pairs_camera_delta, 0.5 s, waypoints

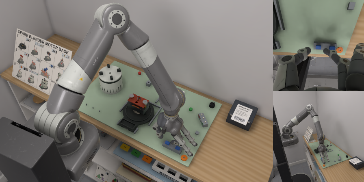R 148 223 1329, 2 69 73, 85 37 -37, 41, tips 0 -38 176, 30 121 161, 0 26 178, -30 125 157. Base. Camera 1197, -2 -68 -73

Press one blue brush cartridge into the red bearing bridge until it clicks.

position x=+1 y=+3 z=+1 rotation rx=+0.0 ry=+0.2 rz=+0.4 grip=-23 thumb thumb_x=+0 thumb_y=+16 thumb_z=-3 index index_x=+0 index_y=+2 index_z=-2 middle middle_x=+0 middle_y=-13 middle_z=-3 ring ring_x=+0 ring_y=-3 ring_z=+2 | base forward=+0 left=+0 turn_left=+0.0
